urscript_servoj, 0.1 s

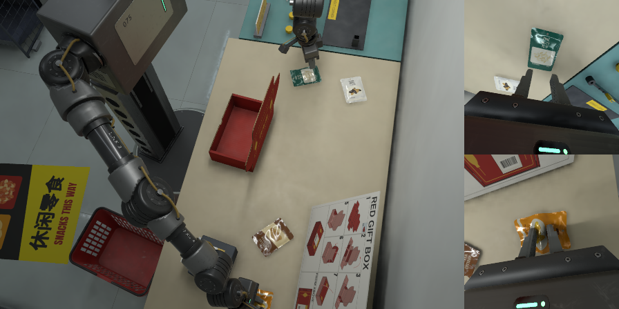R joints 74 30 -127 26 -28 29 -77, 709 -505 16, 37 7 -93, 18 -98 0, 22. L joints 96 35 -124 106 -61 -13 15, 515 303 93, 14 10 -98, -60 80 -1, 36. Torso joints 814. Base. Camera 776 -540 1288, -26 31 -91, 88 47 -9
servoj([1.2982, 0.5284, -2.2178, 0.4498, -0.4878, 0.5043, -1.3426]) # right
rq_move(203) # right
servoj([1.6786, 0.6083, -2.1717, 1.8440, -1.0691, -0.2219, 0.2677]) # left
rq_move(171) # left
set_torso([0.814])
set_base([0.000, 0.000, 0.0000])

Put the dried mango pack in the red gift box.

servoj([1.2869, 0.5237, -2.2176, 0.4360, -0.4798, 0.5093, -1.3414]) # right
rq_move(226) # right
servoj([1.6791, 0.6048, -2.1711, 1.8410, -1.0707, -0.2193, 0.2687]) # left
set_base([0.000, 0.000, -0.0001])
